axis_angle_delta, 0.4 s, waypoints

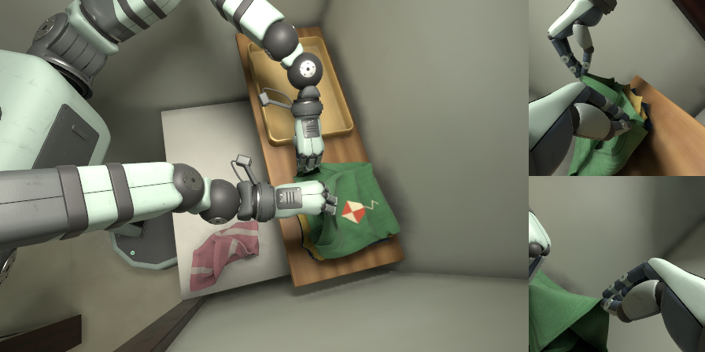R 627 -20 520, 73 13 -67, 66 12 74, 0, tips 13 29 104, 19 39 104, 3 37 105, -11 38 102. L 589 71 433, 12 -34 -93, -28 89 -36, 0, tips 11 -32 105, 16 -43 105, 3 -41 107, -10 -38 102. Base. Camera 482 -149 965, 5 33 -94, 99 14 10

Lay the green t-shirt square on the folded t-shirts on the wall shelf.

right position: 0.2 0.0 0.2; rotation: 0.32 -0.36 0.88 0.5; thumb: 0.1 0.5 -0.2; index: -0.1 -0.4 -0.2; middle: 0.0 -0.2 -0.1; ring: 0.0 0.0 0.0
left position: 0.1 -0.4 0.2; gripper: 0.1; thumb: 0.3 -1.9 -0.8; index: 0.0 1.0 -0.4; middle: 0.1 0.8 -0.4; ring: 0.0 0.0 0.0
base: 0.0 0.0 0.0
